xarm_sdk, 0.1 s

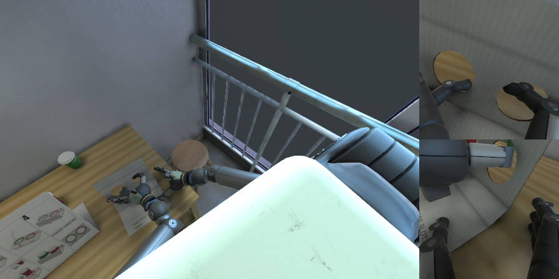R 503 0 26, 52 74 -43, 85 -51 15, 126, tips 0 -76 145, 23 74 147, 0 74 147, -23 74 147. L 569 110 75, 93 30 -21, 34 -92 19, 44, tips 0 29 130, 23 -103 129, 0 -32 129, -23 -98 132. Base. Camera 109 -42 841, 48 -32 -82, -55 -83 0
right.set_servo_cartesian([502.6, 0.2, 26.2, 161.2, -62.7, 75.9])
right.set_gripper_position(850)
right.move_thumb(0.0, -75.6, 144.7)
right.move_index(23.0, 73.7, 146.7)
right.move_middle(0.0, 73.7, 146.7)
right.move_ring(-23.0, 73.7, 146.7)
left.set_servo_cartesian([568.9, 110.4, 74.9, 137.9, -73.4, 61.0])
left.set_gripper_position(297)
left.move_thumb(0.0, 29.5, 129.6)
left.move_index(23.0, -103.2, 128.7)
left.move_middle(0.0, -32.3, 129.2)
left.move_ring(-23.0, -98.1, 131.6)
base.move(0.0, 0.0, 0.0)

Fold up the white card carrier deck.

right.set_servo_cartesian([502.3, -3.5, 10.9, 153.4, -59.6, 82.1])
right.set_gripper_position(785)
right.move_thumb(0.0, -67.7, 148.2)
right.move_index(23.0, 73.6, 146.8)
right.move_middle(0.0, 73.6, 146.8)
right.move_ring(-23.0, 73.6, 146.8)
left.set_servo_cartesian([559.9, 110.3, 83.4, 139.0, -72.5, 58.9])
left.set_gripper_position(431)
left.move_thumb(0.0, 37.1, 133.8)
left.move_index(23.0, -103.1, 128.9)
left.move_middle(0.0, -42.8, 135.5)
left.move_ring(-23.0, -98.8, 131.4)
base.move(0.0, -0.2, 0.0)
